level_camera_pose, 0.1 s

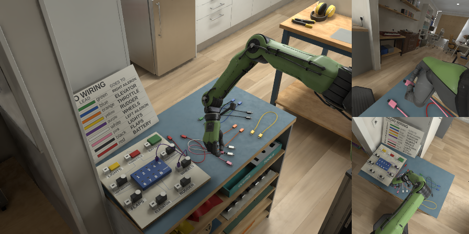R 136 986 894, 29 91 -29, -43 -15 -89, 2, tips 18 34 106, 19 57 108, 6 44 64, -10 42 57. Base. Camera 1941, -3 66 75, 100 4 0
R534747474529591471457485411002t500500500i500500500m500500500r500500500 B500500500

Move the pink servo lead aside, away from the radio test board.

R530738479534589471462485409000t501503498i501495498r500499500
